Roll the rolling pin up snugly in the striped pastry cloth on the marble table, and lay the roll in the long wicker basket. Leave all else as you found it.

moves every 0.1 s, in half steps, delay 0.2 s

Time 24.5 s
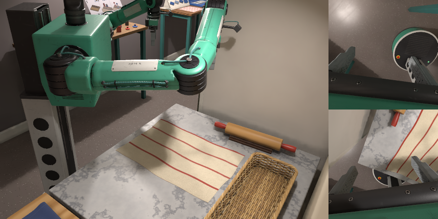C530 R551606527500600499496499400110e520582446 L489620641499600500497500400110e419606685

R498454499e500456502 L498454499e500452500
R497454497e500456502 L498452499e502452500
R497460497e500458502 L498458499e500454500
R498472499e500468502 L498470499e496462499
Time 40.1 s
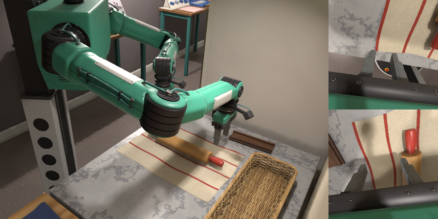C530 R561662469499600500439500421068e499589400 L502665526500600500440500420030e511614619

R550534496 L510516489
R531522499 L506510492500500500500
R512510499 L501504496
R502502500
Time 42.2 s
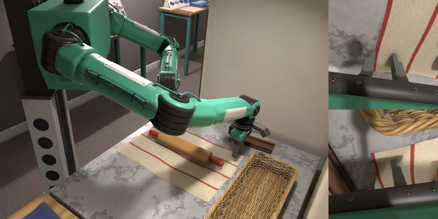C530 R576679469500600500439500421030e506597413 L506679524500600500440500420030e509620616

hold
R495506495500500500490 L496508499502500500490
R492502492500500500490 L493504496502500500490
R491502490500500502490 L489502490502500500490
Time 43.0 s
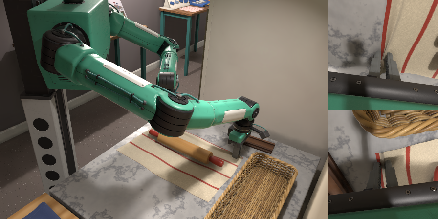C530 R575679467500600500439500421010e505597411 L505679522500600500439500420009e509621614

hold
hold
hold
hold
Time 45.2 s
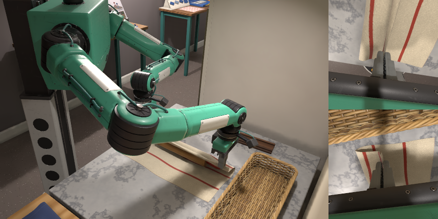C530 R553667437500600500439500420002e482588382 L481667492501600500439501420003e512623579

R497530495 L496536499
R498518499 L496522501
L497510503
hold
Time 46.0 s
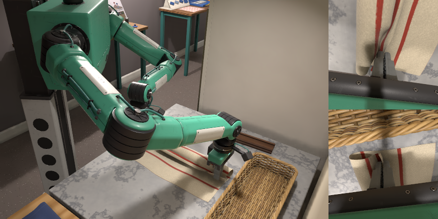C530 R551676434499600500439500420002e480590382 L479675489501600500440500420003e510627576

R499498502
hold
R497496503
R496478499
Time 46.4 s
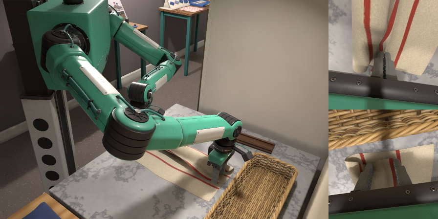C530 R551676434500600500439500420042e480590382 L479676489500600500440500420003e510627577

R491456496
R483442508500494500500
R478436526500486500500
R472450544500480500500
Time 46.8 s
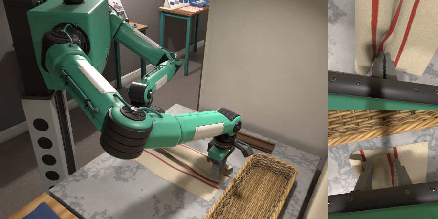C530 R550670433500600500440500420042e479589380 L479676489500600500440500420003e510627577

R467470559498476500500
R462490573498474500500
R456500581500472500500
R454504583500472502500
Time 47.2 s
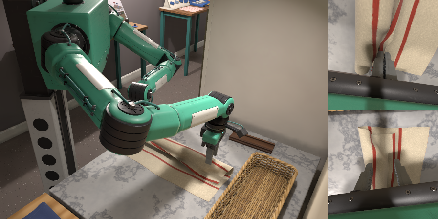C530 R544661444500600500453500412042e479585380 L479676489500600500440500420003e510627577

R455504585500474502500e533506527
R456504583500474500500e537506532
R458504580500474500500e537506534
R463504567500478500500e530512530
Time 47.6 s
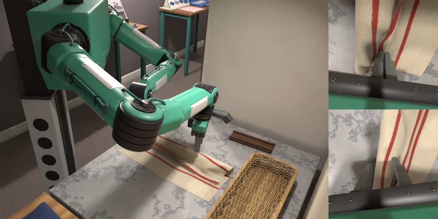C530 R535663462500600500472500404042e485587385 L479676489500600500440500420003e510627577

R473502550500484500500e522512523
R482500529e514506515
R493498512500496500500
hold
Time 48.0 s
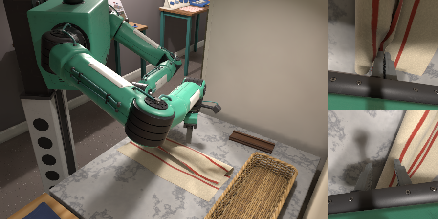C530 R528664474500600500487500401042e491589391 L479676489500600500440500420003e510627577

hold
R498506500500502500500 L499498502500500500520
R498514499500504500500
R498518499
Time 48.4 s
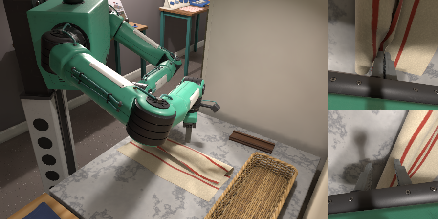C530 R528664475500600500488500401042e492589392 L479676489500600500440500420006e510627577

R498516499 L498496500
R486508487 L490480494
R474500471 L483458488
R469500464 L477442489e514470474
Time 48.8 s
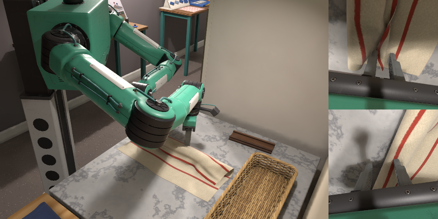C530 R527667474500600500486500401042e492591392 L479675489500600500440500420023e510627577

R468500462 L478434501e528444481
R468500462 L490440527e531446509
R469500464 L503452553e530448540
R469502466 L513466569e532444564
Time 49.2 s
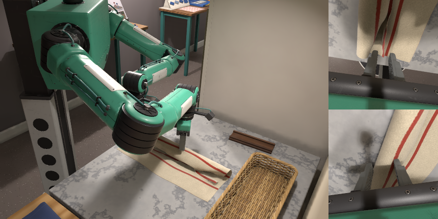C530 R521667466500600500486500401042e485590386 L475663488501600500439501420023e513620572

R469502466 L520474575e523456577
R469502464 L523480579e510476584
R468500462 L523482577e504480585
R466502461 L525482576e501478588
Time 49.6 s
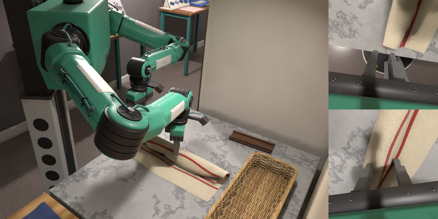C530 R515667459500600500486500401043e477588379 L479656503501600500439500420023e519610584

R466502461 L525482576e495480590
R468504461 L525482578
R468504462 L523482579
R469502464 L523480577
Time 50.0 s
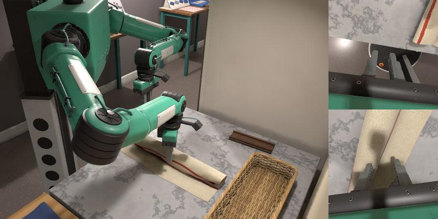C530 R508667450500600501486501401042e467586372 L484652520501600500439500421023e519605603

R469500464 L522482573
R474490467 L519486561
R480478478 L513490544
R501476504 L506494523
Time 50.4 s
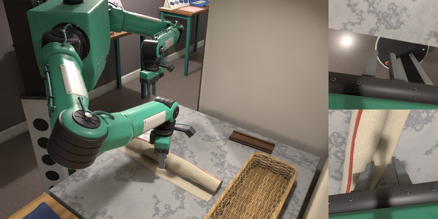C530 R502667442500600500486500401042e456585368 L490649535501600500439501421023e515600623

R522482532
R539490552 L500498502
R548496560e583508535
R547498565
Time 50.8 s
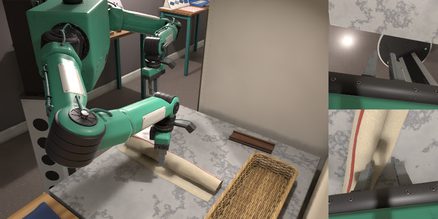C530 R504663444500600500486500401042e456583367 L491648539501600501439501421023e512599630

R544500563
R535500551
R525498537
R511498520
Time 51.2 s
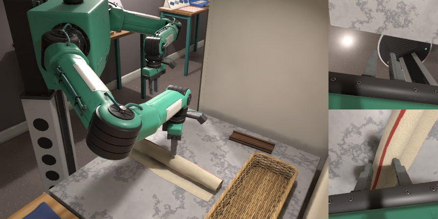C530 R514663458500600500486500401042e473586376 L491648540501600501439501421023e512598629

hold
hold
hold
hold
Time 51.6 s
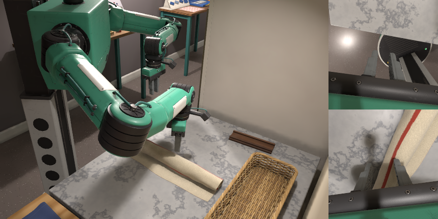C530 R517663461500600500486500401042e478587380 L491648540501600501439501421023e512599629

R504506507500502500500 L499500502
R507514511
R504520507
R498518500
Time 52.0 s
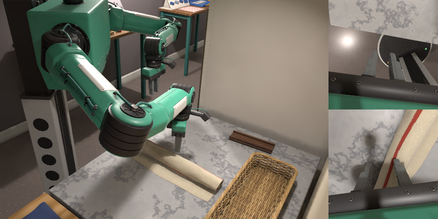C530 R517665462500600500485500401042e479587380 L491648540501600501439501421023e512599629

R484508485
R472496470
R465498459
R465500459
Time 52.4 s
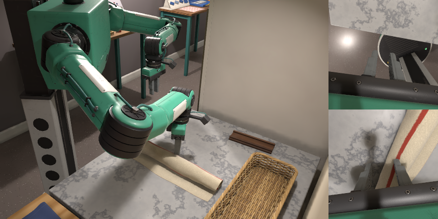C530 R516667460500600500485500401042e479589380 L491648540501600501439501421023e512599629

R465500459
R466500461
R466504461
R466506461
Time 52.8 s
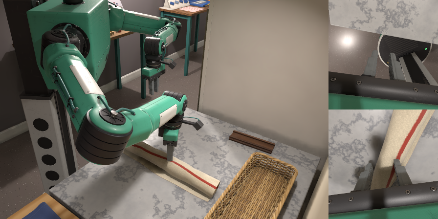C530 R509667451500600500485500401042e468587373 L491648540501600501439501421023e512599629

R468502462
R471496464
R469498464
R469500464
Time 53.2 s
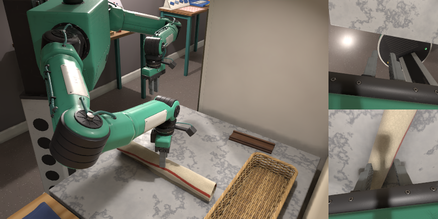C530 R502667443500600500485500401043e457585368 L491648540501600501439501421023e512599630

R474494469
R480486478
R504480507
R527482537e553502514
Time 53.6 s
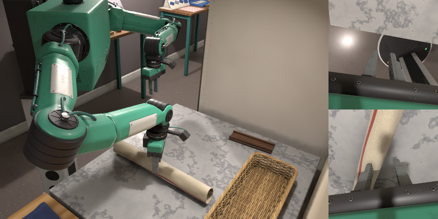C530 R497666436500600500485500401042e446583364 L491648540501600501439501421023e512599630

R545490559e585508527
R549498566e593512535
R541500558
R529500544
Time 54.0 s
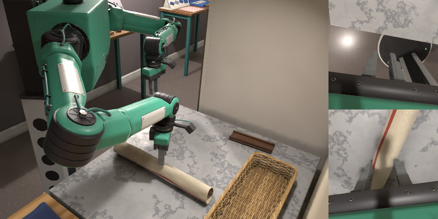C530 R504663444500600500485500401042e455583367 L491648540501600501439501421023e512599630

R514498525
hold
R498498500
hold
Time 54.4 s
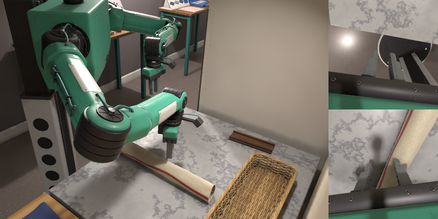C530 R509664452500600500485500401042e467585373 L491648540501600501439501421023e512599629

hold
hold
hold
hold
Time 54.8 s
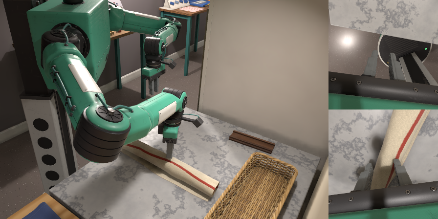C530 R509664452500600500485500401042e467585373 L491648540501600501439501421023e512599629

hold
hold
hold
hold
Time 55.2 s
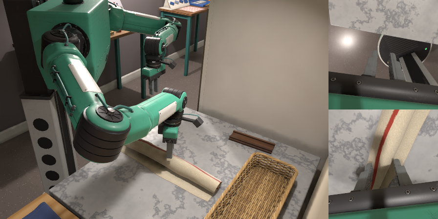C530 R509664452500600500485500401042e467585373 L491648540501600501439501421023e512599629

hold
hold
hold
R510498516
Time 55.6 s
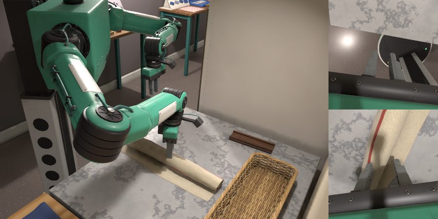C530 R509664452500600500485500401042e467585373 L491648540501600501439501421023e512599629

R524496531500502500500
R533494543
R534496545
R522506532
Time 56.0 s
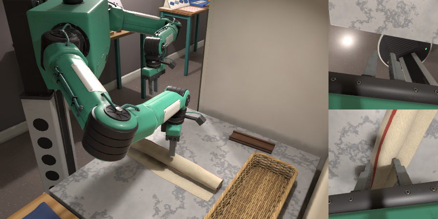C530 R513663456500600500484500401042e471586375 L491648540501600501439501421023e512599629

R510518516
R501522506
R496518499
R486506483
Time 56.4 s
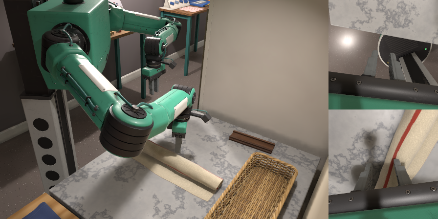C530 R518666462499600500484500401042e479588380 L491648540501600501439501421023e512599629

R472500468500502500500
R466500461
R465500459
R463500460
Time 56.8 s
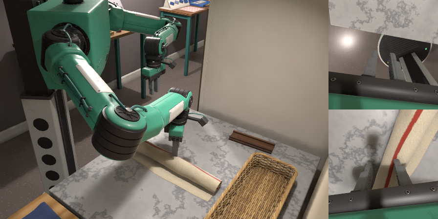C530 R514667457500600500484499401043e475588378 L491648540501600501439501421023e512599629

R466500461
R466504461
R466504461
R464500461
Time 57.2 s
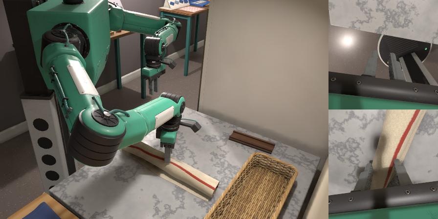C530 R507667449500600500483500401042e465587372 L491648540501600501439501421023e512599630

R464498461
R463500460
R465502459
R463504460
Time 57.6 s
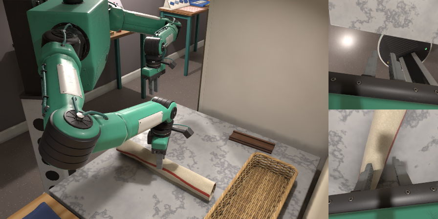C530 R500666440500600501483501401042e453584366 L491648540501600501439501421023e512599630

R464504461
R466506461
R466504463
R472490468
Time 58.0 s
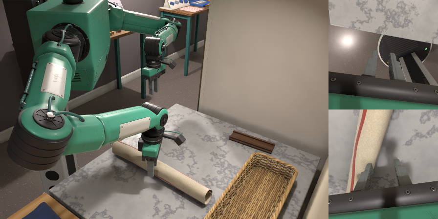C530 R493667431500600501483500401042e440581363 L491648540501600501439501421023e512599630

R480478478500502498500
R498476500500514498500
R513482521500528500500
R522486532500534502500
